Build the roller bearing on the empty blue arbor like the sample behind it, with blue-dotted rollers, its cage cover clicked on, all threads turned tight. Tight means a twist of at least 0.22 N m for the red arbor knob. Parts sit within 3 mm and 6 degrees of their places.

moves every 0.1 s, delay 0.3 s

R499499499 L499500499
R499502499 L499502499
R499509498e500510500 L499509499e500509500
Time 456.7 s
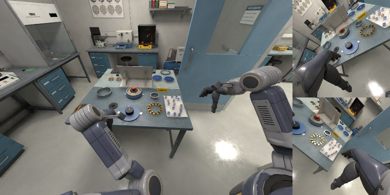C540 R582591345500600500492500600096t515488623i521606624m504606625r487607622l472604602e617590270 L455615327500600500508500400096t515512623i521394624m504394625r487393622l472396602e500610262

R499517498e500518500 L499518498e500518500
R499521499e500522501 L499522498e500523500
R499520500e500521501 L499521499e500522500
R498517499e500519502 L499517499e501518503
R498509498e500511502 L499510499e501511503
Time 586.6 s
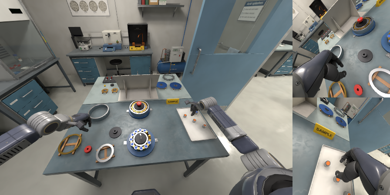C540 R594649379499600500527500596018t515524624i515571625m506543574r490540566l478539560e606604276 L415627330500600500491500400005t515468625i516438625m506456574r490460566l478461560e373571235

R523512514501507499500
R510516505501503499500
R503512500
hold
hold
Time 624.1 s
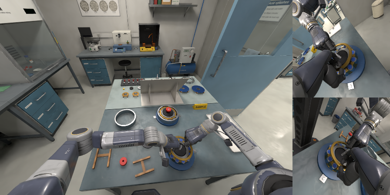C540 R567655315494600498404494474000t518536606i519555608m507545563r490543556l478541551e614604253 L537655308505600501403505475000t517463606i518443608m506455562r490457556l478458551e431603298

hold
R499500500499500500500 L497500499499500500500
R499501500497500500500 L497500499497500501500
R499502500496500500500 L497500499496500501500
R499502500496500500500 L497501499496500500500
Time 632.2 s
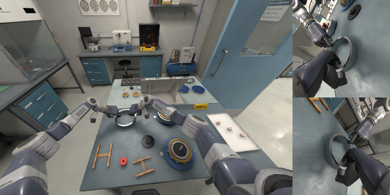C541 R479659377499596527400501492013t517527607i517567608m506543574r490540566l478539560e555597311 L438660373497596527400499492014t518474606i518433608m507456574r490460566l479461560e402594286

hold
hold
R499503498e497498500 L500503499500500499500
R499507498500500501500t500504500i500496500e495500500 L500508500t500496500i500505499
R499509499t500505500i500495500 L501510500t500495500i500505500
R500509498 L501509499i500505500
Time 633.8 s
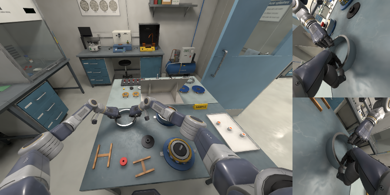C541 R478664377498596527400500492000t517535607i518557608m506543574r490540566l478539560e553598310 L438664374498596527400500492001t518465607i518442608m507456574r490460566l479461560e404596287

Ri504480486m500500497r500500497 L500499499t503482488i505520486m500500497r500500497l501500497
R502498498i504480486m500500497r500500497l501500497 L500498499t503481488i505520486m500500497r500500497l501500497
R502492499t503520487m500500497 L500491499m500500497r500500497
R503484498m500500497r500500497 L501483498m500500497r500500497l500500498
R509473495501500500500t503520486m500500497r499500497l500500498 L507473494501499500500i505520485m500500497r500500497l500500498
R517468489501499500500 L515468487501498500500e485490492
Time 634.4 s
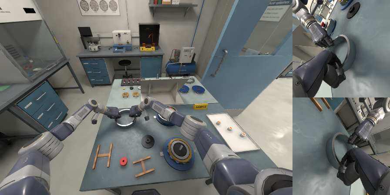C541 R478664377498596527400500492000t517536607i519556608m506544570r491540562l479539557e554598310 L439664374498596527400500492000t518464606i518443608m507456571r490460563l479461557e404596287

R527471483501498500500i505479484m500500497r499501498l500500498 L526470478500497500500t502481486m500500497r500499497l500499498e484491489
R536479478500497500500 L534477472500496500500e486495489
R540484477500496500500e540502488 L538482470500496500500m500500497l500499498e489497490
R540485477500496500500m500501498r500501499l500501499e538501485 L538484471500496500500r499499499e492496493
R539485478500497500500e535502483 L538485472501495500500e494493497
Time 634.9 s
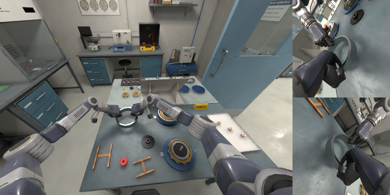C541 R486653371497596527401500489000t518536607i519556609m506544565r490540558l479539553e570598308 L447653367497596527401500489000t518464607i518443609m507456566r491460558l479460553e396593281

R539485477500497500500e533502481 L538485471501495499500i505521484m500499499r499499499l500499499e496492500
R539484476500496500500r500501499l500501499e531501480 L538484470500496499500e498492503
R538484477500496500500e529500479 L538484470500496500500e501491507
R539485477500496500500e527500478 L538484470500496500500r500498499e504492510
R539485477500497500500e526499477 L538484470500496499500e507495512
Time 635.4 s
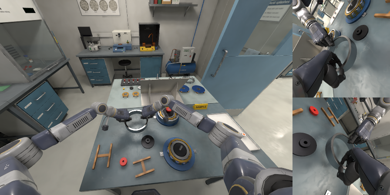C541 R504648360495596527402500482000t518536607i518556609m506545563r490541557l478540552e586600299 L465648354495596527402500482000t518463607i518443609m507456563r490459557l479459551e393591278

R538485477500497499500 L538485470500495499500e511498514
R538485477500496499500 L538485470500495500500e515501516
R538485477500496500500 L538485470500496500500e519503518
R539485477500497500500 L539485470501496500500e523505519
R538485476500497499500 L539485470501496499500e527506519
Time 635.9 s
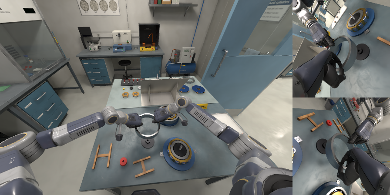C541 R523642348493596526403500475000t518536607i518556609m506545563r490542556l478541551e601601286 L485641339493596526403500475000t518463607i518443609m507455563r490457556l478458551e395588283

R538485476501496499500 L538485469500496499500e531506520
R537485476500496499500 L538485469500496500500e536505522
R537485477500496499500 L538485470500496500500e540503522
R537485477500496500500 L538485470500496499500e543501520
R537485477500497500500 L538485469500496499500e547501518
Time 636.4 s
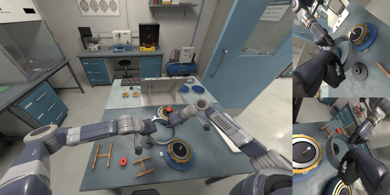C541 R545636335490596526406499467000t518536607i518556609m506545563r490542556l478541551e613600268 L508635322491596526406500467000t518463607i518443609m507455563r490457556l478458551e412592296

R536488477500497499500 L537488469500496499500e549501514
R533494478500497499500 L534495472500496500500e546501510
R523508484500498499500 L523508480500497500500e531507502
R512521492 L511521488e513512496
R504525497501499499500 L502527494e501513494
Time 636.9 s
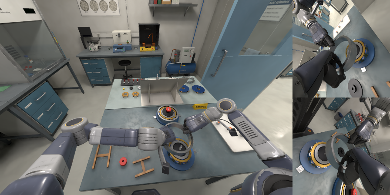C541 R564631323489596525408499460000t518536607i518556609m506545563r490542556l478541551e617598253 L528630307489596525408500460000t518463607i518443609m507455563r490457556l478458551e436593304

R500524499 L499527497e497512494
R500522499 L498524498e497511494
R501519499500501500500 L499519497e497510494
R501509498 L500509497e499505497
R501500499 Le500501499
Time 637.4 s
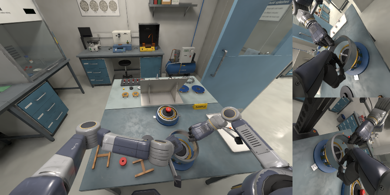C541 R569644320488596525409500458000t518536607i518556609m506545563r490542556l478541551e615603248 L533644304488596525409499459000t518463607i518443609m507455563r490457556l478458551e439600301

hold
hold
R499497499499500498500 L498498498499500499500
R499497500498501498500 L498498498497500498500
R499497500497501498500 L498498498496499497500
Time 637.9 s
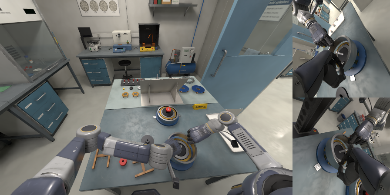C541 R569649320488596524409499458000t518536607i518556609m506545563r490542556l478541551e614605248 L533649304488596525409499459000t518463607i518443609m507455563r490457556l478458551e438601300

R500498500497500498500 L498498499496499497500
R500501499497500498500 L498502498497500498500e495500500
R500504499498501498500 L498505498498500499500e497501499
R500507500 L498508498e498503497
R500509500 L499510497e499504497
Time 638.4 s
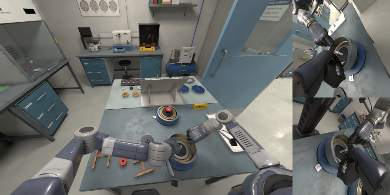C541 R569650320490598520409499458000t518536607i518556609m506545563r490542556l478541551e614604251 L533650304491598520409500458000t518463607i518443609m507455563r490457556l478458551e436603299

R500510499 L499511497e499505497
R500509499 L499509497e499505497
R500503499 L499504497e499503498
R501498499
hold
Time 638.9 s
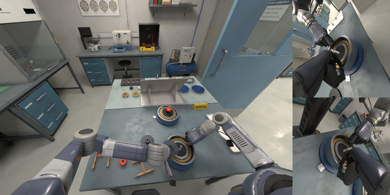C541 R569657320492598518409500458000t518536607i518556609m506545563r490542556l478541551e612606251 L532657304492598518409500458000t518463607i518443609m507455563r490457556l478458551e435605297

hold
R500499500t501510494i503488493r500501500 L499501498t501490494i503512492
Rt501500500i500499500r500500499 L499500498t500499500i500501500
Rt500498500i500502500r500499500 Lt500501500i500498500
Rt500497500i500503500r500499500 Lt500503500i500497500
R500499500t499493500i499508500m500499502r500499502l500500502 Lt500507500i499491500m500501503r500501502l500501501
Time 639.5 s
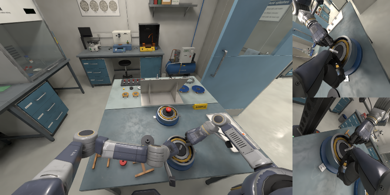C540 R569658320491598518409500458000t518536607i518556609m506545563r490542556l478541551e613606252 L533657304492598519409501458000t518464607i518443609m507455563r490457556l478458551e435606297

Ri499508499m500499506r500499506l500499503 Li499492499m500501507r500504503l501503503
Ri499505499m500498507r500500505 Li499492500m500502507r500501505l501502505
R499497498m500499507r500499503l501499505 L499498500m499501507r500501503
R499488498m500500506r500500502l501499504 L496489500i500500499m499500505r500499505l500500502
R499477499r500500502l501499504 L491479501500499500500i500501500r500501505l500499503
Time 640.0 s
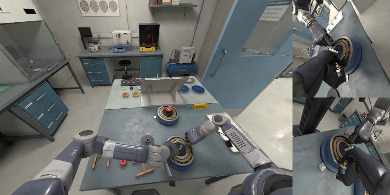C540 R569657321492598518409500459008t517530607i518564609m507543567r490540560l478540553e613606252 L533658304492598518409500458008t518470607i518436608m507456567r490459558l478460553e435606297

R499466499r500500502l500500502 L477477505499496499500i500502500r500501505e479490502
R498461499r500500502l500500502 L462479509498494498500r500500502l500500503e463490496
R498466499r500500502 L453484511498492498500m500500501r500500501e454492488
R499475499t500501500r500500502 L450487512498492499500
R500487499r500500502 L450488512497492499500
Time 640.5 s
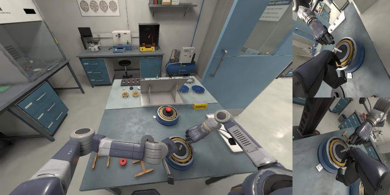C540 R569649320492598518409500459009t517529607i517564608m507543574r490540563l479539558e614603252 L528651305492598517410501456010t518471607i518435608m506457573r490460565l478460557e430603298

L451489512497491498500l501500501
L451489512498491498500e456487473
R499499499 L450489512498492499500e459482472
L449489512498492499500e462481469
L450488512498491498500
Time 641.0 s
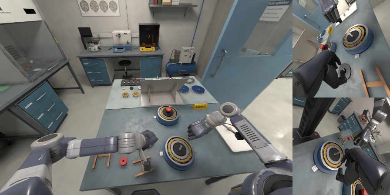C540 R569638320492598518409500459009t517530607i517564608m507543574r490540566l479539560e617599254 L502644312494599512418502442009t518471607i518436608m506457574r490460566l478461559e405599287

L450488513498491498500
L450488513498492499500
L450489512497492499500
L450489513497492498500e482479468
L450489513498491498500e486480470
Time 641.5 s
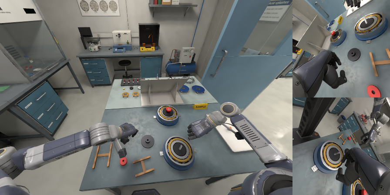C540 R569637320492598518409500459008t517530607i517564608m507543574r490540566l479539560e617599254 L475637319496600507429502430009t518470607i518436608m506457574r490460566l479461560e385589269

L451489512498491498500e489484472
L453489511498492498500e493488476
L455490511498493499500e495491481
L464492508498494499500e497494487
L476494506499496499500e498496492
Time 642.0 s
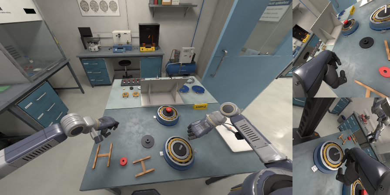C540 R569637321492598518409500459008t517530607i517564608m507543574r490540566l479539560e617599254 L445631327499600502442501418009t518470607i518436608m506457574r490460566l479461560e375578248

L488496503500498500500e499498496
hold
hold
hold
hold
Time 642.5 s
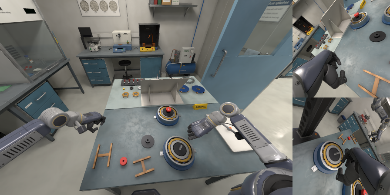C540 R569638321492598518409500459008t517530607i517564608m507543574r490540566l479539560e617599254 L431628330501600500449500414009t518470607i518436608m506457574r490460566l479461560e374576243

L500500499
R499500499 L499501499
hold
hold
hold
Rt501499501i500501502
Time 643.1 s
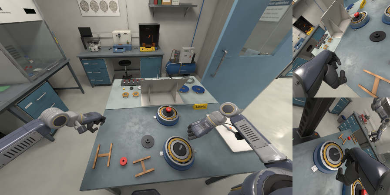C540 R569638321492598518409500459008t517530607i517564608m507543574r490540566l479539560e617599254 L431628330500600500449500414009t518470607i518436608m506457574r490460566l479461560e374577244

Rt501493508i498509510
Rt501478517i497524517
Rt501468516i498533513
Rt498467508i500528505
Rt497477501i501518499
Rt497488498
hold
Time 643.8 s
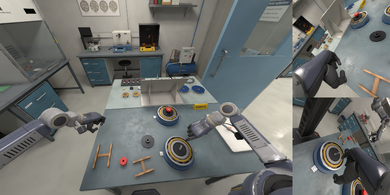C540 R569638321492598518409500459055t518500625i515597625m507543574r490540566l479539560e617599254 L431628330500600500449500414009t518470607i518436608m506457574r490460566l479461560e374577243

hold
R496490500500501500500t500511502i500492502
R489483501499503500500t500515502i500489502
R473491502498507500500i500489501e499498512
R458504504497510500500t500508500i500488500e495504515
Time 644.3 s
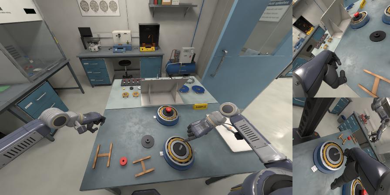C540 R569637321492598518409500459071t515488623i515606624m507543574r490540566l479539560e617599254 L431628330500600500449500414009t518470607i518436608m506457574r490460566l479461560e374577243

R451511506496512500500t500504500i500489500
R450513506496513500500t500504500i500488500
R450514505496513500500t500507500i500490500
R451513506496513500500t500508500i500496500e485509523
R451513506496514500500t500509500i500497500e484507525
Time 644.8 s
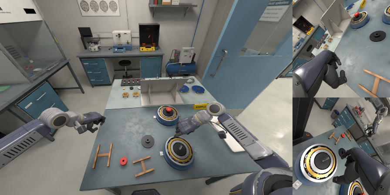C540 R550637323495599513403499475045t515505625i515586626m507543574r490540566l479539560e615600261 L431628330500600500449500414009t518470607i518436608m506457574r490460566l479461560e374577244

R450514506496514500500t500501499i500494499
R450514505496513500500t500513498i501481497m500500498r500500498l500500498
R451514506497513499500t500502500i499500500m500500501r499500500l501500500
R455517506497512500500i500505501
R462521505497510500500i499510501r500500501l500500501e476509518
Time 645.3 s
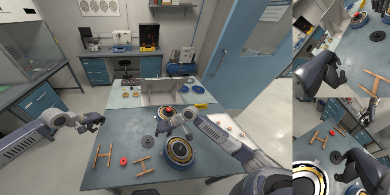C540 R520646327499600504400499502028t515515624i515572625m507543574r490540566l479539559e604607277 L431628330500600500449500414009t518470607i518436608m506457574r490460566l479461560e374577243

R477522502498507500500e484508509
R491520500
R499512500
R501504500
hold
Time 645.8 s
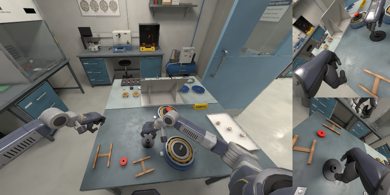C540 R504656328500600499402500517029t515516625i515577625m507543575r490540566l478539560e594612284 L431628330500600500449500414009t518470607i518436608m506457574r490460566l479461560e374577243

hold
hold
hold
R501507498500501500500
R502514498
R502515499
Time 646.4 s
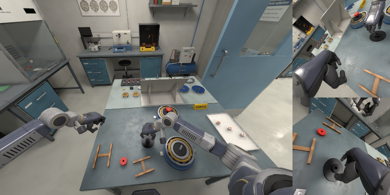C540 R503657329500600500402500517029t515516625i515577625m507543575r490540566l478539560e593612284 L431628330500600500449500414009t518470607i518436608m506457574r490460566l479461560e374577243

R501513499501500500500
R500508499
hold
hold
Rt500507499i500496500
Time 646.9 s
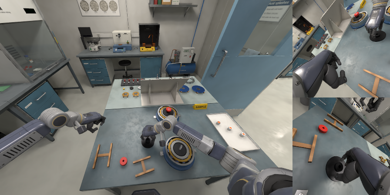C540 R503664328500600500402500518029t515516625i515577625m507543575r490540566l478539560e592615281 L431628330500600500449500414009t518470607i518436608m506457574r490460566l479461560e374577243

Rt500508499i500495500
hold
Ri500496500
Rt499503500i500496500
Rt500503500i500496500
Rt500498500i500496500
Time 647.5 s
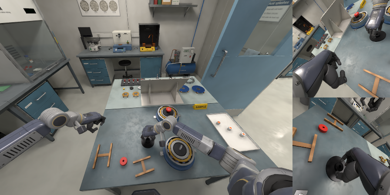C540 R503664329500600500402500518020t515523624i515573625m507543575r490540566l478539560e592615281 L431628330500600500449500414009t518470607i518436608m506457574r490460566l479461560e374577243

Ri500495500
Rt500504499m500500499
Rt501514497i502488497m500500497r500500498l500500498
Rt502522495i503481494r500500497l501500497
Rt502523494i503479493m500500497
R501498499t502523494i503478493m500500497r500500497l501501497
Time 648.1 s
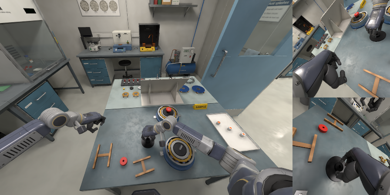C540 R503664329500600500402500518017t515523624i515568626m507543574r490540566l478539560e592615281 L431628330500600500449500414009t518470607i518436608m506457574r490460566l479461560e374577243

R501492499m500500497r500500497
R501484499m500500497l500500498
R501471499m500500497r500500497l500500498
R504461497e508485510
R516460493m500500497r500501497l500501498e516485501
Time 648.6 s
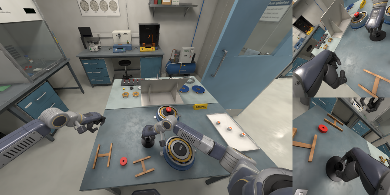C540 R504663328500600500402500518015t515526624i515568625m507543569r490540561l479540555e592615281 L431628330500600500449500414009t518470607i518436608m506457574r490460566l479461560e374577243

R531466488e523488487
R541473484m500500497l500501498e527492475
R545478482m500501498r499501498e527493468
R546480482e525492465
R547481482e522491464
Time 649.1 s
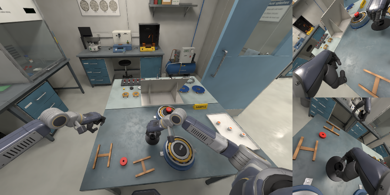C540 R515644324500600501402500518015t515526624i515568625m507543565r490541558l479541552e603608277 L431628330500600500449500414009t518470607i518436608m506457574r490460566l479461560e374577243

R546481483m500501499r500502499l500501499e520491464
R546482483e517491464
R545487483e512492464
R540494485e507495466
R526506490e502500476
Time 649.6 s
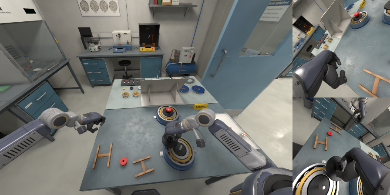C540 R540634315500600501402500518015t515526624i515568625m507545563r490543556l478542551e614604256 L431628330500600500449500414009t518470607i518436608m506457574r490460566l479461560e374577243

R511515495e498504487
R502511499
hold
hold
R500498498
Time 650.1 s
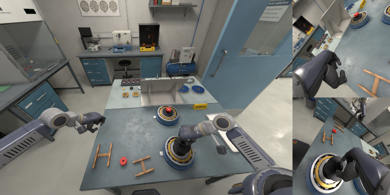C540 R552637311500600501402500518015t515526624i515568625m507545563r490543556l478542551e615604245 L431628330500600500449500414009t518470607i518436608m506457574r490460566l479461560e374577244

R500499498
R500501498
R499503498
R499503498
R500503499
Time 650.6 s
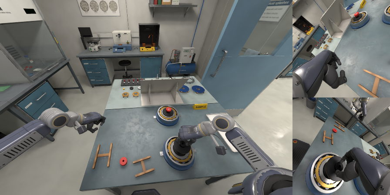C540 R552638311500600500402500518015t515526624i515568625m507545563r490543556l478542551e614605244 L431628330500600500449500414009t518470607i518436608m506457574r490460566l479461560e374577243

R500503499
R500503499
R500503499
R500504499
R500504499
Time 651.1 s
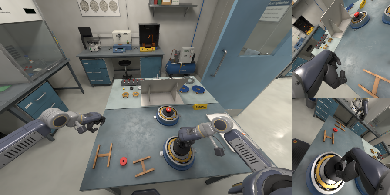C540 R552641311500600500402500518015t515526624i515568625m507545563r490543556l478542551e614606243 L431628330500600500449500414009t518470607i518436608m506457574r490460566l479461560e374577243

R500503499
R500503498
R500503498
R500503499
R500503499
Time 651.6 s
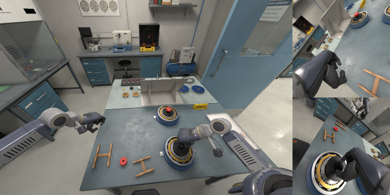C540 R552644311500600500402500518015t515526624i515568625m507545563r490543556l478542551e613607242 L431628330500600500449500414009t518470607i518436608m506457574r490460566l479461560e374577243

R500503499
R500503499
R500503499
R500503499
R500503498
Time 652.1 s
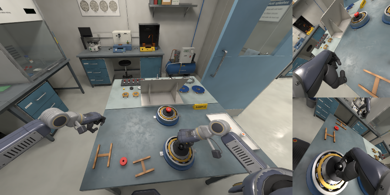C540 R552646311500600500402500518015t515526624i515568625m507545563r490543556l478542551e612608242 L431628330500600500449500414009t518470607i518436608m506457574r490460566l479461560e374577243

R500503498
R500503499
R500504499
R500503499
R500501499
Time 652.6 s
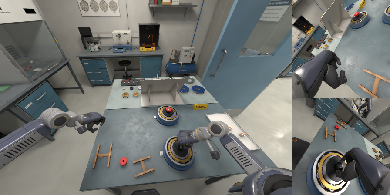C540 R552649311500600500402500518015t515526624i515568625m507545563r490543556l478542551e611609241 L431628330500600500449500414009t518470607i518436608m506457574r490460566l479461560e374577243

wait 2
Lt500500501i500499502
Lt500507509i498491511
Lt500522517i497475517
Lt500534515i498467513
Lt498534507i500472505
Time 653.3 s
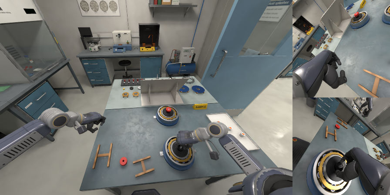C540 R552651311500600500402500518015t515526624i515568625m507545563r490543556l478542551e611610241 L431628330500600500449500414011t518472609i517433612m506457574r490460566l479461560e374577243

Lt498521501i501482499
Lt497511499
hold
hold
R500500498t500511497i502489497 L506503494500504500500t500487501i500508501
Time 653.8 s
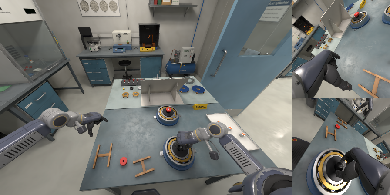C540 R552651311500600500402500518015t515526624i515568625m507545563r490543556l478542551e611610241 L431628330500600500449500414071t515511623i515395624m506457574r490460566l479461560e374577244

R500499499t500499500i500499500 L513507488500509500500t500483501i499512501
Rt500498500i500501500 L518511482500514500500t500485501i499512501
Rt500498500i500503500 L522514478500517500500t500488500i500507499
Rt500497500i500504500 L524516476500518500500t500493500i500508499
R500498499t500493500i500507500m500499503r500499502l500499501 L525516476500519500500t500494500i500501500e502508502
R500489499t500494500i500505500m500499507r500496504l501497503 L525516477500519500500t501482499i501515500m500500498r500500498l500500498e502507504
